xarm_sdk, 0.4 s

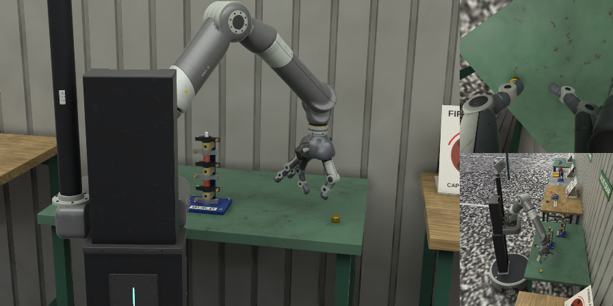R 381 -472 99, 0 0 -100, 69 72 0, 44, tips 0 -35 176, 30 124 157, 0 32 178, -30 124 157. Base. Camera -1556 -236 757, 96 1 -27, 1 -100 1
arm.set_servo_cartesian([381.4, -472.3, 99.0, -180.0, -0.1, 136.3])
arm.set_gripper_position(243)
arm.move_thumb(0.0, -34.9, 176.2)
arm.move_index(30.3, 124.4, 157.2)
arm.move_middle(0.0, 32.0, 178.3)
arm.move_ring(-30.3, 124.4, 157.1)
base.move(0.0, 0.0, 0.0)

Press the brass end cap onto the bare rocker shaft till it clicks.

arm.set_servo_cartesian([367.7, -524.2, 67.3, -180.1, 0.3, 165.2])
arm.move_thumb(0.0, -35.2, 176.1)
arm.move_index(30.3, 125.0, 157.3)
arm.move_middle(0.0, 31.9, 178.4)
arm.move_ring(-30.3, 124.7, 156.9)
base.move(0.1, 0.0, 0.0)
